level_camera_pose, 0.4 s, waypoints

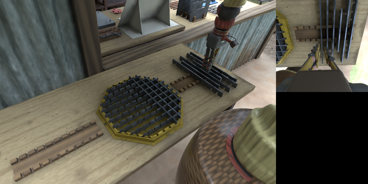R 375 540 762, 1 100 0, 81 -1 58, 18. Base. Camera 662, 2 69 72, 100 -3 0
R594635441501600500581499558018 B500500500

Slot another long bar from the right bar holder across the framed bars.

R586649452500600500581500558018
